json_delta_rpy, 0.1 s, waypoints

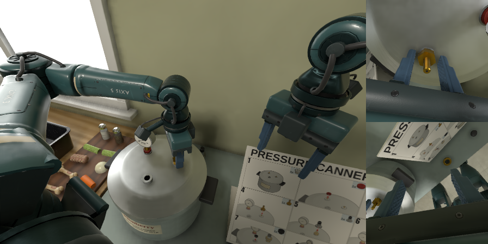R 394 12 1157, 0 0 -100, -32 -95 0, 75. L 354 243 1038, 1 0 -100, 63 78 1, 37. Base. Head 35 38. Camera 101 49 1417, 65 45 -61, 57 -82 0

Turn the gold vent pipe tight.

{"right": {"position": {"x": -0.4, "y": 0.9, "z": -0.2}, "rotation": {"roll": -0.1, "pitch": 0.2, "yaw": 0.2}}, "left": {"position": {"x": -0.4, "y": 0.3, "z": -1.2}, "rotation": {"roll": -0.1, "pitch": -0.1, "yaw": 49.3}}, "base": {"forward": -0.1, "left": 0.0, "turn_left": 0.0}, "head": {"pan": -0.7, "tilt": -0.3}}
